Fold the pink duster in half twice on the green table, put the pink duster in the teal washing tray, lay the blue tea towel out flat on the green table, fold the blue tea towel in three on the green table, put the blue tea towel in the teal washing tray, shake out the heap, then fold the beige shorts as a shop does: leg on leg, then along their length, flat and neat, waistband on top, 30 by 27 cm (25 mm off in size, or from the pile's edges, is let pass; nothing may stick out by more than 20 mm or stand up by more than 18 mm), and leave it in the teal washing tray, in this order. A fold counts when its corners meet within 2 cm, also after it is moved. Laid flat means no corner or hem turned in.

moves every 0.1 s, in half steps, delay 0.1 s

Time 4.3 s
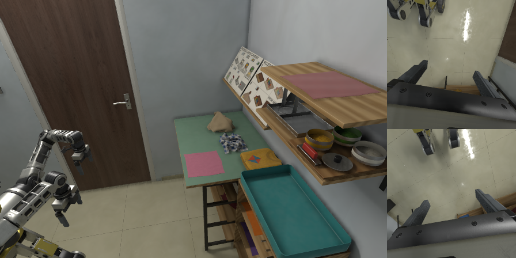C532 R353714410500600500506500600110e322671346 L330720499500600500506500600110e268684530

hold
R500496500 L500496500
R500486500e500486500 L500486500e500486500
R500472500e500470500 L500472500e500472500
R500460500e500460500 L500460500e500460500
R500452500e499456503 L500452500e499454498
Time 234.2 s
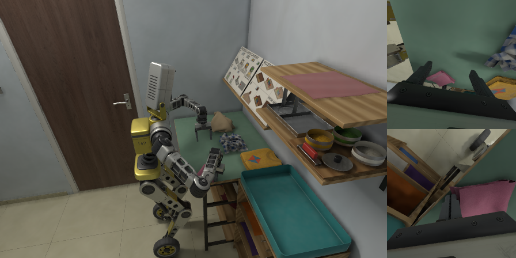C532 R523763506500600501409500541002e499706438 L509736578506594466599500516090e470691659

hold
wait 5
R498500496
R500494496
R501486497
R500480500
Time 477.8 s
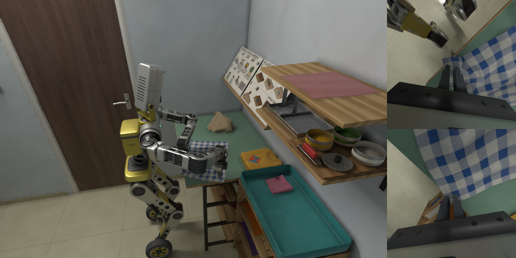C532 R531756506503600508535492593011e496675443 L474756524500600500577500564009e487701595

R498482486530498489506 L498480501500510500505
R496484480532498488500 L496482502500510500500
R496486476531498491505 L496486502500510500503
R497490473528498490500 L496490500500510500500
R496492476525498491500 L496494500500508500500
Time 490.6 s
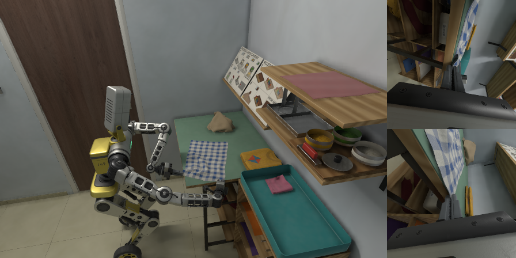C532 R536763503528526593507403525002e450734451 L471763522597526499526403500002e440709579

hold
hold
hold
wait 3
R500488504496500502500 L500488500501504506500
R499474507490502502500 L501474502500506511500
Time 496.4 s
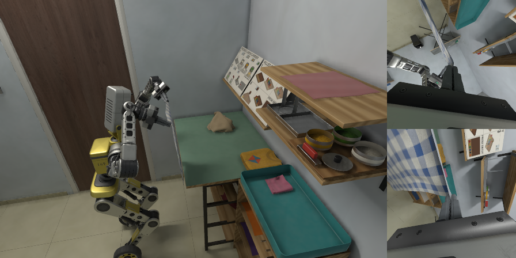C532 R465646489588547505547412508002e421662428 L453646558542534416576436512001e397676646

R502500499
hold
hold
hold
hold
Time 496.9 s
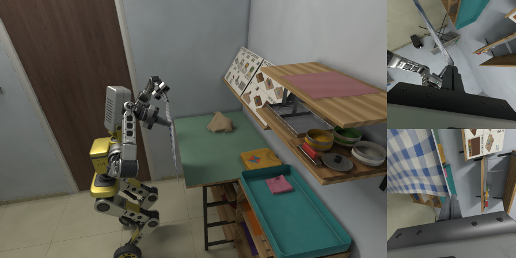C532 R465646489588547505547412508002e421662428 L453646559542534416576436512001e397676647

hold
hold
hold
hold
hold
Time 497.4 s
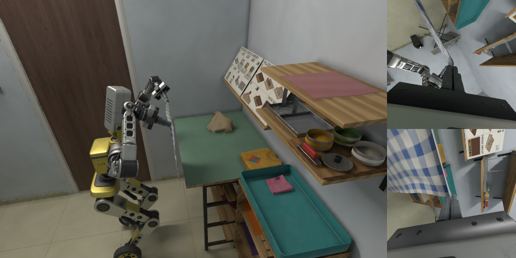C532 R465646489588547505547412508002e421662428 L453646559542534416576436512001e397676647

hold
hold
hold
hold
hold
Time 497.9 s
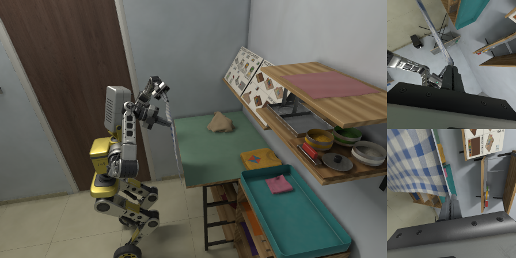C532 R465646489588547505547412508002e421662428 L453646558542534416576436512001e397676647

hold
hold
hold
hold
hold
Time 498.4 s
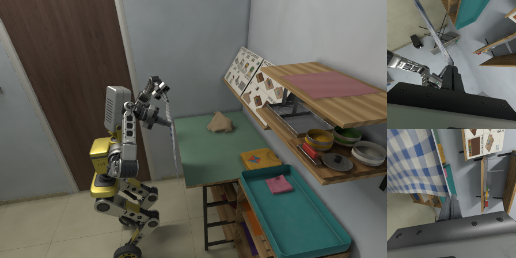C532 R465646489588547505547412508002e421662428 L453646558542534416576436512001e397676647

hold
hold
hold
hold
hold
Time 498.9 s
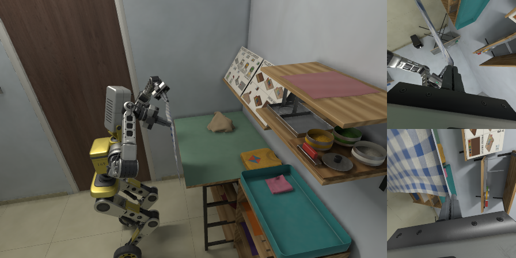C532 R465646489588547505547412508002e421662428 L453646558542534416576436512001e397676647

hold
hold
R500502500 L500502500
R497512499 L496512500
R492526497499500503500 L493524499
R490538498500500504500 L491536500e483516516
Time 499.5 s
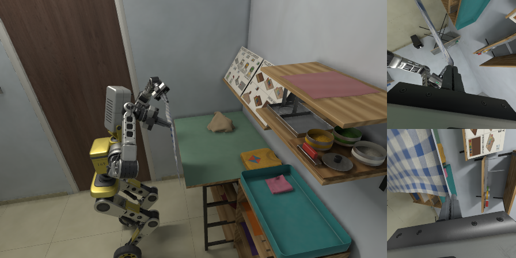C532 R464648489588547505547412508002e421663428 L453648558542534416576436512001e396677647

R490546498500502504500 L489548500e477520518
R490554498499502507500 L489554500
R493558499500500509500 L493558499
R497560499498500512500 L497560499501500502500
R500562500497500512500 L500562500
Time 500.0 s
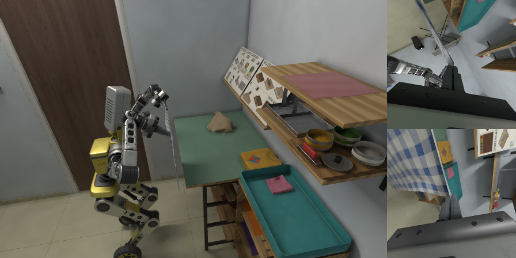C532 R462662489585553504552415508002e422668424 L450662558542534416576436513001e392683652

R503562501497500514500 L503560503500500504500
R509558500498500516500e503514492 L508558503
R520550502497500519500 L519552503500500504500
R533542505497500519500 L533544505499500507500
R547532508498500516500 L545532509499500507500e517506495
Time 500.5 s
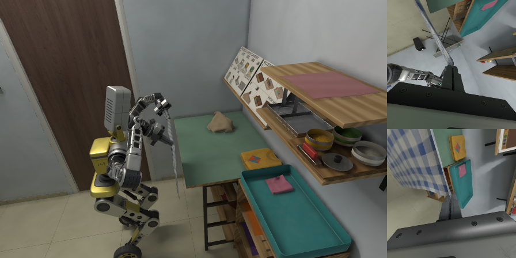C532 R465678489576565503564424511002e424672422 L453677558541534416578439513001e389691655

R554520509498500512500 L554520509500500504500
R556512508498500510500 L557512510502500504500
R557510510498500510500 L558512512500500504500
R559510509500500509500 L557508510
R559508509499500507500 L557508510
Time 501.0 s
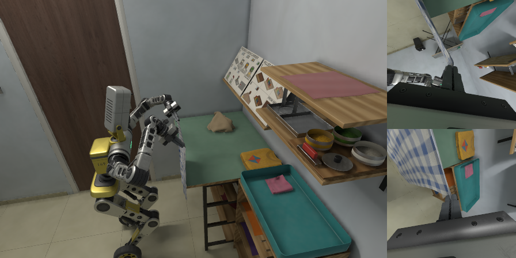C532 R480683492568573502573432512002e430674427 L468683561539536415581442513001e397693652

R558506508498500505500 L559508509e533496481
R557506510500500504500 L559506511
R557506510500500504500e517494523 L557504510
R559506509500500504500 L557506510
R559504509500500504500 L559506509
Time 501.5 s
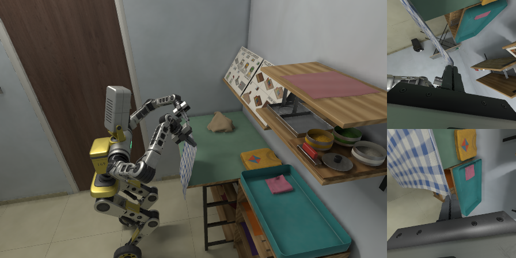C532 R496685495564577501576437513002e436674433 L484684564539536415581442513001e406693647

R559506509498500505500 L559506509501500502500
R559508509498500505500 L559506509
R556506508500500504500 L557506510
R552506508500500504500 L552506510e527498473
R544504507 L545506509e524496474
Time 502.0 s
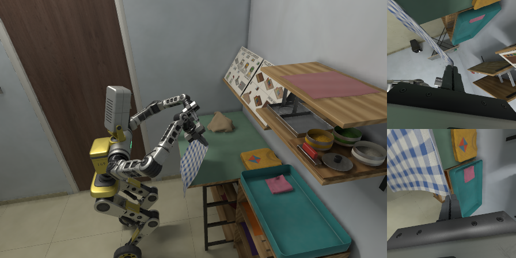C532 R512686497560580501579441513002e443674442 L500686566539536415581443513001e417695639

R533504505499502503500 L534504507e519498479
R523504503 L524504505e514500483
R514502503 L512500503e507500491
Le501500497
L500498500
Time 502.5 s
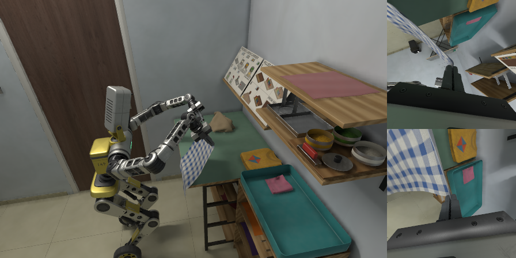C532 R519687498558581500581442513002e446674448 L507687568539536415581443513001e422694634

hold
hold
L500500500
hold
hold
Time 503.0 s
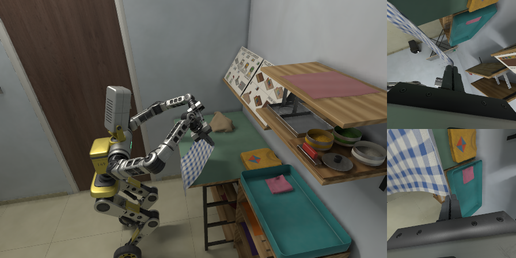C532 R519687498558581500581442513002e446674448 L507687567539536416581443513001e422694633

hold
hold
hold
hold
hold
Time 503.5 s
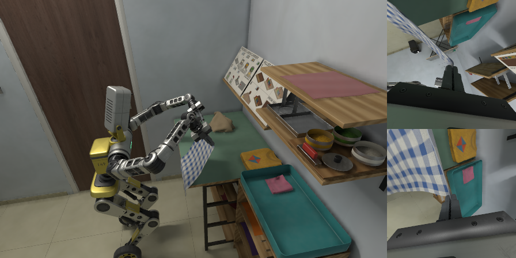C532 R519687498558581500581442513002e446674448 L507687567539536416581443513001e422694633

hold
hold
hold
hold
hold
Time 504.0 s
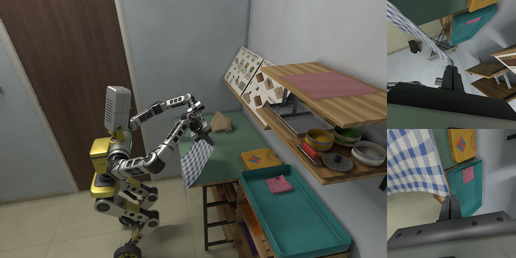C532 R519687498558581500581442513002e446674448 L507687567539536416581443513001e422694633

hold
hold
hold
hold
hold
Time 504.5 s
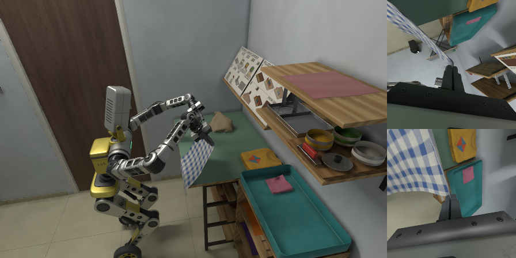C532 R519687498558581500581442513002e446674448 L507687567539536416581443513001e422694633

hold
R504500500 L505500502
R512498502 L512498502499500498500
R519498503 L519498503
R521498504 L522498506501500497500
R523498503 L524498505500500496500
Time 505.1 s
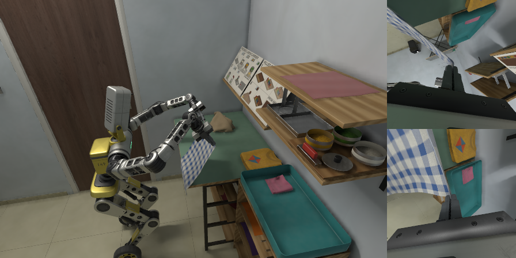C532 R521687499558581500581442513002e447674450 L510687568540536415580442513001e423694632

R526498504 L526498504500500496500
R526498504 L526500504501500497500
R523500503 L523500503501500497500
R519498503e503492516 L517498504
R512498502 L512498503501500497500
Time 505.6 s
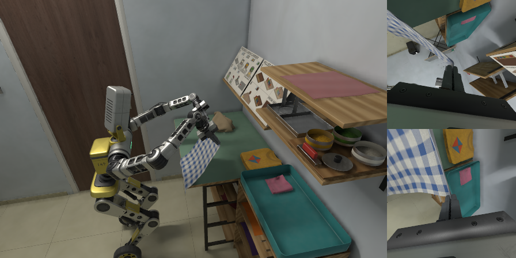C532 R528687500558581500581442513002e449674456 L517686569541535415579439513001e428694625

R504498500
hold
hold
hold
R500500500
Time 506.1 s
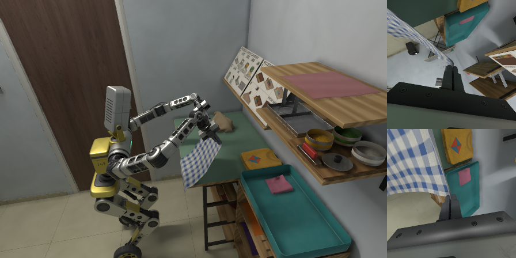C532 R530686500558581500581442513002e449673457 L518686569541535416578438513001e429693624

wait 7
R503498501 L503498501
R504494500 L505496502
R509492500 L507492501501500497500
R512490502 L509488500
R512488502 L512488502
R512488502 L514488503501500497500
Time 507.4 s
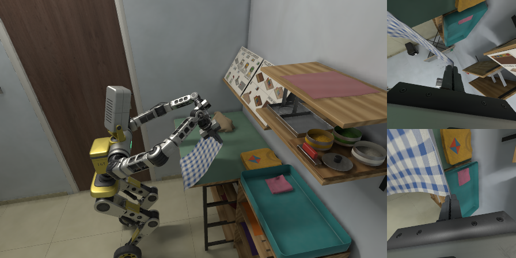C532 R531685500558581500581442513002e449672460 L520685569542534416577438513001e430692621

R512488502 L514488503
R512488502 L512488502
R509490500 L507490501499500498500
R507494501 L504494500
L503498501
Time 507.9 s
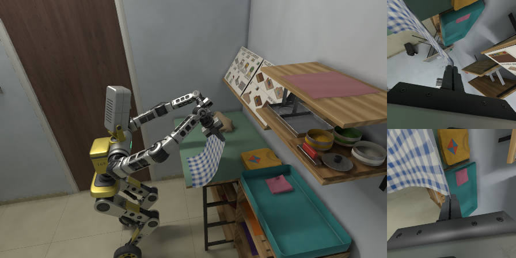C532 R534682501558581500581442513002e450671465 L523682570542534416576436512001e432689615

hold
hold
hold
hold
hold
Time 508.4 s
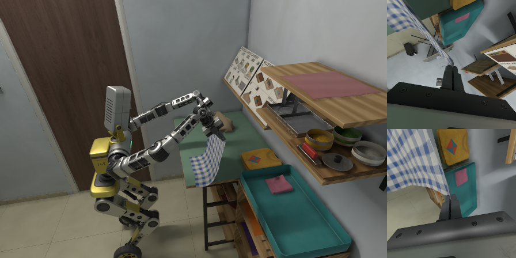C532 R535682501558581500580442513002e450671466 L523681570542533416576436513001e433688614

hold
hold
hold
hold
hold
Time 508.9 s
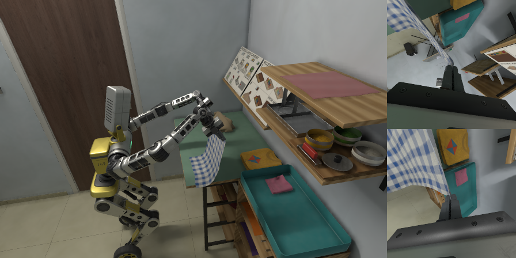C532 R535682501558581500581442513002e450671466 L523681570542533416576436513001e433689614

R488490498 L488492498
R477480497501500497500 L477482497
R467470495501500493500 L468470496
R459468492500500491500 L460466493501500502500e475486539
R455464491502500490500 L453464492e470482541
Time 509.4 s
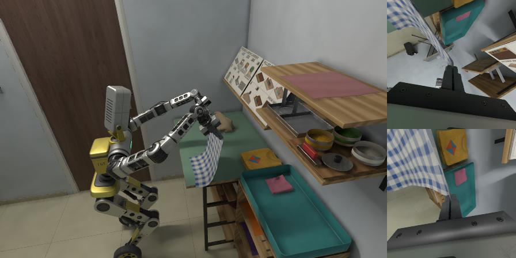C532 R531678500561579500579440513002e448669461 L519678569542534416576436513001e430688620

R450462491502500490500 L449462494499500503500
R448464492502500490500 L447462493
R447464493502500490500e474486459 L447462493499502503500
R446464491502500490500e473486462 L447466493
R446466491500500491500e474490465 L446466491
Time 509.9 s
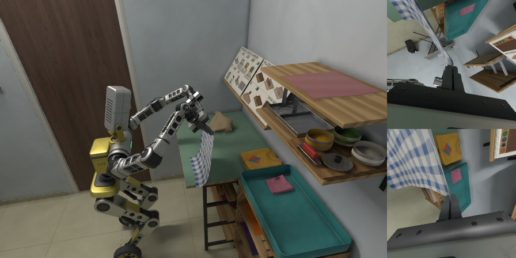C532 R517668498569573502572432511002e442666449 L505668567542534416577438513001e422685630

R448466490500500489500e476492469 L446466491
R448466490502500488500e475492472 L446464491502500499500
R446466491502500490500 L446466491
R446466491502500490500 L446466491501500497500
R444468492502500488500 L444468492
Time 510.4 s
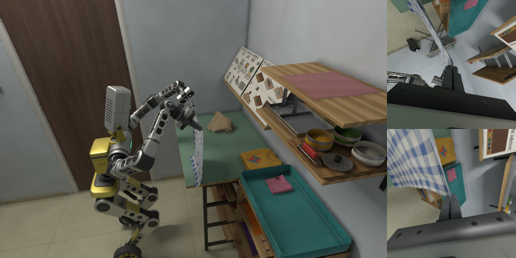C532 R502658495576565503565425511002e435664441 L491658564542535416577438513001e414681636

R443472490502500488500 L442472492499502498500e468486521
R441478491502500488500 L440478491
R439484490502500490500 L439482490
R439488490502500490500 L439488490502500499500
R439494490501500493500e473498477 L437492490
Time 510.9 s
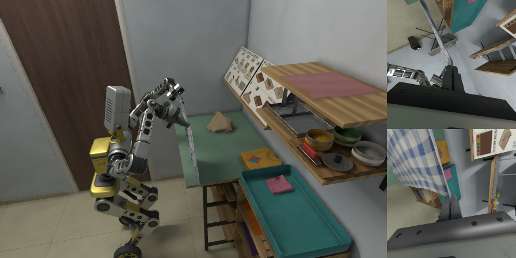C532 R486651493582557504556418509002e429663434 L475651562542534416576436513001e406678642

R439496490500500496500 L437496490
R439498490500500496500 L437496490e465498520
R441504489 L441504491e464496518
R448512490 L448514492499500503500
R467528495499502503500 L467530495500500504500
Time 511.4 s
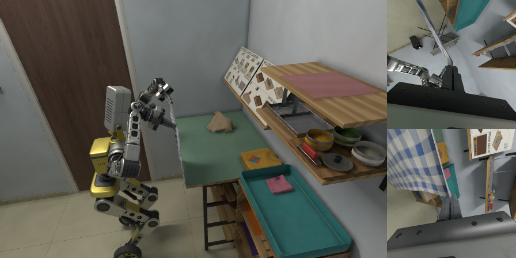C532 R469651490585552505552415509002e422663428 L457650559543534416576436513001e397677647

R487540499499502507500 L484540498500502504500
R497538499499500507500 L496538500
R499528498500500504500 L498528501
R499516498 L500516500501500502500
R500506500
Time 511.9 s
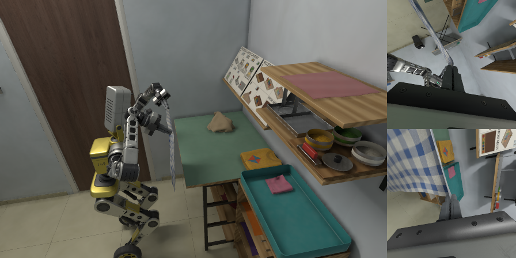C532 R464659489583555504555417509002e422666425 L453659558541534416577438513001e393682651

hold
hold
hold
hold
hold
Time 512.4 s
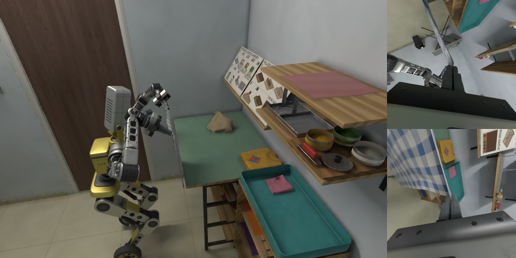C532 R464660489583556504555417509002e422666425 L453660558541535416578439513001e393682651

hold
hold
hold
hold
hold
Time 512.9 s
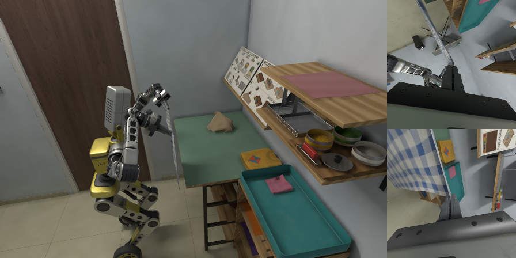C532 R464660489583556504555417509002e422666425 L453659558541535416578438513001e393682651

hold
hold
hold
R510502502500500504500 L510502502
R521502504499500507500 L519504505499500503500
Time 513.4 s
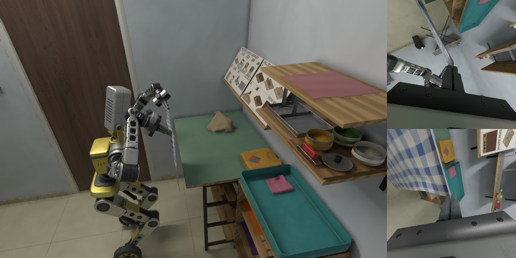C532 R464660489583556504555417509002e422666425 L453659558541535416578438513001e393682651

R532504504498500512500 L531506506
R535506506497500512500 L535506506499500503500
R540508507497500514500e513494516 L540506507500500504500e518496490
R544508507497500514500e507488517 L543508508
R544508507497500514500e505486515 L544508507501500502500
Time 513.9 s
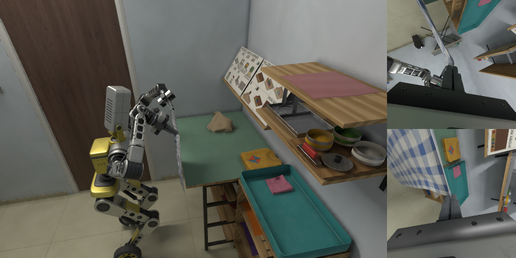C532 R473661491576565503564424510002e426665429 L461661560540535415579441513001e397682649

R544508507498500512500e508490518 L545508509499500503500
R544510507498500512500 L545510509499500503500
R544512507498500512500 L544512507
R542518506498500510500 L543518508
R540524507498500505500 L538526507
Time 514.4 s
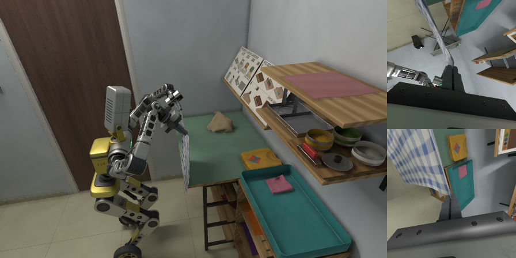C532 R485664493568574502573433512002e429663435 L473664562539536415581442513001e404683645

R535530506500500504500 L534532507
R531534506500500504500 L531534506
R530538504498500505500 L530534504501500502500
R530538504498500505500 L530536504e509510496
R530536504500500504500 L531536506
